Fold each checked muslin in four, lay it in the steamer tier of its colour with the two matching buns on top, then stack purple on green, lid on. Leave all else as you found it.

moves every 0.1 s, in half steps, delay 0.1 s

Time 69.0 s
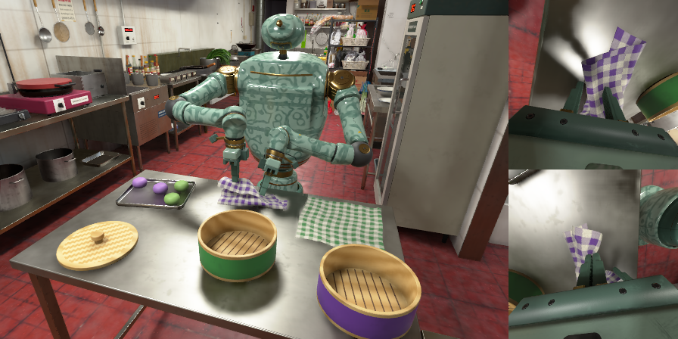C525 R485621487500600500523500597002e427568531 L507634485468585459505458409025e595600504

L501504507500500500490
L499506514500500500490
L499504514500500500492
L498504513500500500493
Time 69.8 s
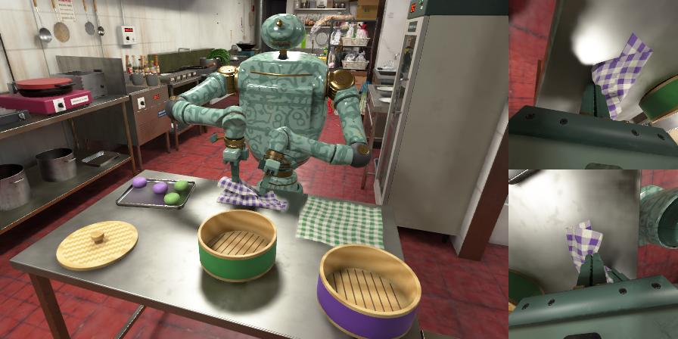C525 R485621487500600500523500597002e427568531 L507635489468585459505458409002e595602505

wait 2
R499502517493500498500 L510490508503506494500
R498506534487500495500 L518482514509514489500
R498510542485500495500e466526537 L522476518513518485500
R499512544483502494500 L523474520515518484500
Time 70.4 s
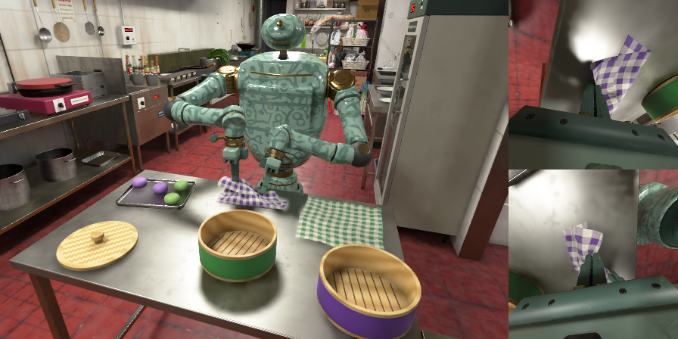C525 R485622490502600496523504597002e424569534 L509634490470588463499461408002e596600504

R499512547483502494500 L523474520515518484500
R499510547482502495500 L522472518515520484500
R497502538482502495500 L521466511511518485500
R493490522482502498500 L517462501508516488500
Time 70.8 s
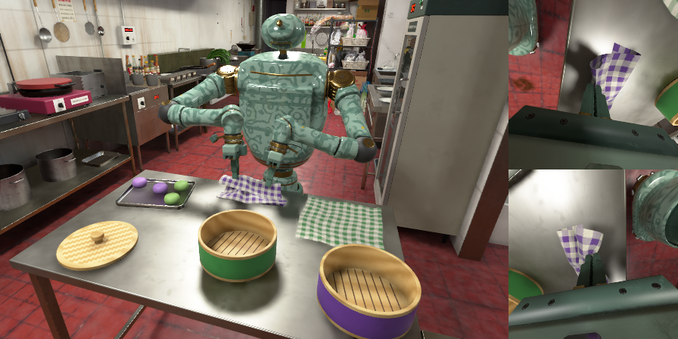C525 R484624501507598480525517595002e415575545 L514627494477595478480473406002e596591498

R492476497482500501500 L505460485499510493500
R488468475484500503500 L496460469489502499500
R485468460481500506500 L491466457480500505500e495492494
R484472452477500507500 L488472451477500507500e496504501
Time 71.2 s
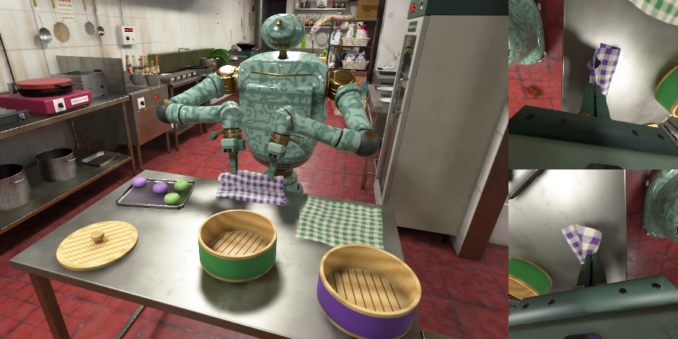C525 R482619499506594467526530592002e413574547 L514618490478595476474470408002e595586494

R483478448476500509500 L487480447474500507500
R483486445474500510500 L486490445471500507500
R483498445476500509500 L484500444474498507500
R481508447480502508500 L484506447478498506500
